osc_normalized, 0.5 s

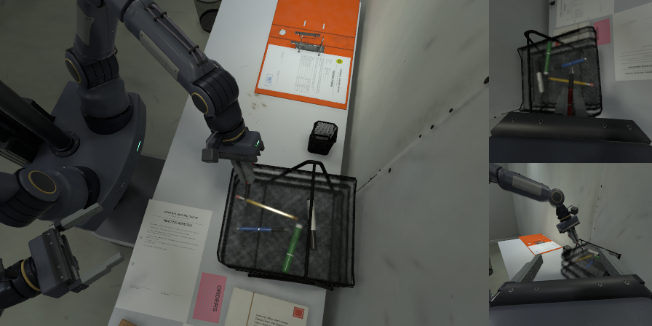R 337 -242 391, 68 73 -7, 73 -66 18, 110. L 568 -46 311, 35 -37 -86, -91 8 -40, 9. Camera 623 -267 971, -10 36 -93, 97 22 -1

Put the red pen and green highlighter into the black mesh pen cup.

[0.001, 0.002, 0.000, 0.000, 0.000, 0.000, -1.00, 0.259, 0.444, 0.018, 0.394, -0.240, -0.369, 0.99]
